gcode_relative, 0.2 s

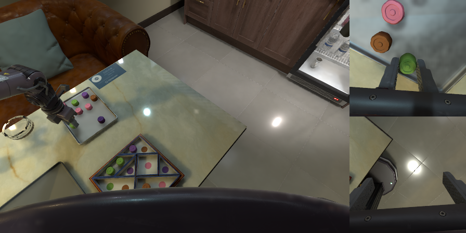R 457 -437 485, 0 0 -100, 0 -100 0, 110. L 495 447 36, 0 0 -100, -34 -94 0, 28. Base. Camera 124 -1 695, 51 -1 -86, -2 -100 0

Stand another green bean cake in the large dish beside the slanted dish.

T2 G91 G1 X-8.4 Y-7.3 Z21.5 A0.0 B0.0 C0.0 S27.4
